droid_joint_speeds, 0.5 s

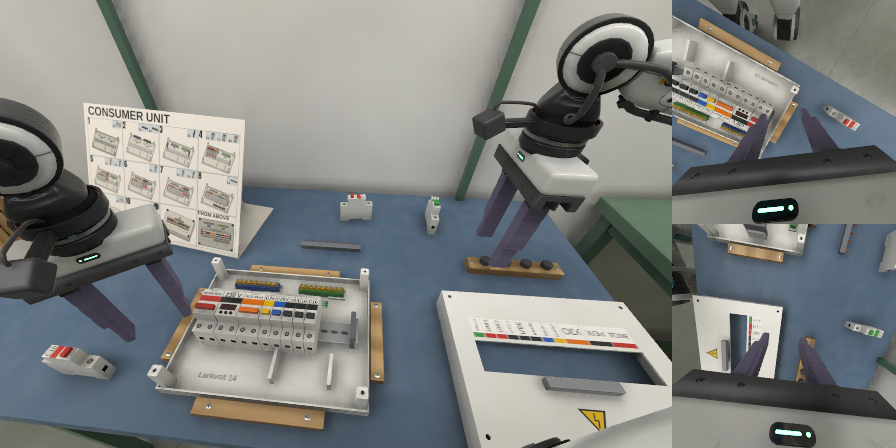R joints 126 77 -110 119 -75 99 -25, 359 -354 163, 0 1 -100, 92 -39 0, 55. L joints 108 41 -100 111 103 -86 82, 414 157 120, 0 -1 -100, -23 97 -1, 61. Torso joints 346. Base. Camera 150 -26 472, 71 -23 -67, -30 -95 0

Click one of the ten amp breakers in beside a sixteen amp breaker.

[0.00, 0.00, 0.00, 0.00, 0.00, 0.00, 0.00, 0.57, -0.02, 0.54, -0.01, -0.07, -0.11, -0.13, -1.51, 0.52, 0.001, 0.000, 0.000, 0.000]
